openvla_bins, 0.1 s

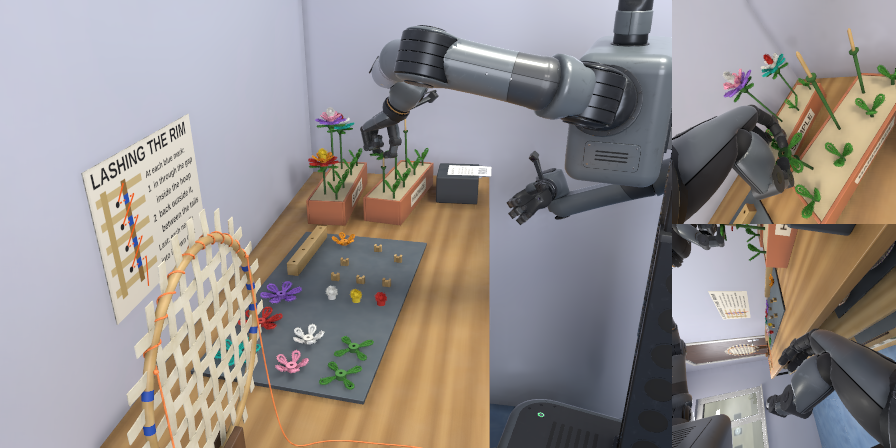R 466 -66 1434, -11 -3 -99, -80 59 7, 50, tips 17 13 124, 27 79 125, 6 80 125, -16 80 121. L 115 -167 1515, 5 91 40, 71 26 -66, 4, tips 17 -31 107, 25 -58 108, 6 -45 63, -14 -43 57. Base. Camera 1491, -5 -91 -41

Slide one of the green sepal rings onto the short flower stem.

128 128 128 128 128 128 134 128 128 128 128 128 128 128 128 128 128 128 128 128 129 128 128 128 128 0 128 128 128 128 128 128 128 128 128 128 128 128 128 128 128
